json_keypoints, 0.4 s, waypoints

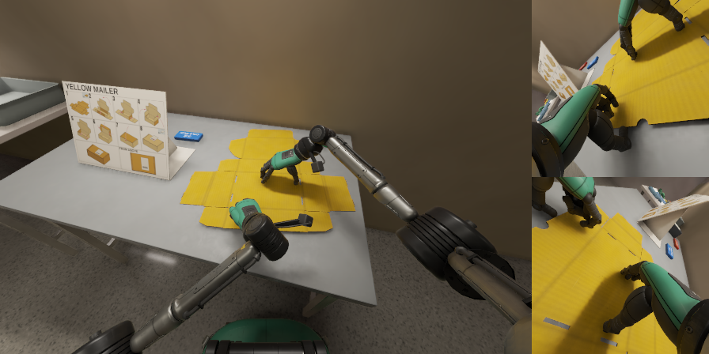R 575 -48 795, 3 3 -100, 9 100 3, 96, tips 14 -11 122, 21 106 124, 4 103 126, -13 107 122, -28 104 102. L 412 52 788, 12 18 -98, -93 -32 -17, 26, tips 15 -18 107, 16 -75 108, 6 -44 74, -10 -40 66, -21 -39 60. Base. Head 0 38. Camera 147 1 1270, 69 0 -73, 0 -100 0
{"right": {"points": [570.9, -52.3, 915.3, 569.4, -106.2, 793.4, 580.0, 9.3, 797.4], "thumb": [14.4, -11.4, 122.0], "index": [21.1, 105.7, 124.2], "middle": [4.1, 102.7, 125.8], "ring": [-12.5, 106.7, 121.6], "little": [-28.2, 104.4, 102.2]}, "left": {"points": [398.2, 30.4, 905.6, 390.6, 44.3, 784.5, 433.7, 59.1, 792.3], "thumb": [15.3, -17.9, 107.3], "index": [16.3, -74.6, 107.9], "middle": [6.3, -43.6, 74.4], "ring": [-9.9, -39.8, 66.3], "little": [-21.5, -39.2, 59.7]}, "base": [0.0, 0.0, 0.000], "head": [0.001, 0.664]}

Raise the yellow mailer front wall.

{"right": {"points": [569.9, -51.2, 896.3, 565.5, -108.6, 776.1, 574.9, 7.1, 776.6], "thumb": [19.2, -8.3, 122.7], "index": [21.1, 105.6, 124.2], "middle": [9.1, 99.9, 127.8], "ring": [-12.6, 106.7, 121.6]}, "left": {"points": [408.3, 29.6, 918.2, 408.5, 45.6, 798.3, 436.8, 55.7, 803.6], "thumb": [21.3, -22.9, 102.3], "index": [16.4, -74.7, 107.8], "middle": [6.3, -43.6, 74.2], "ring": [-10.0, -40.3, 66.3], "little": [-21.4, -39.2, 60.0]}, "base": [-0.2, 0.0, 0.000]}
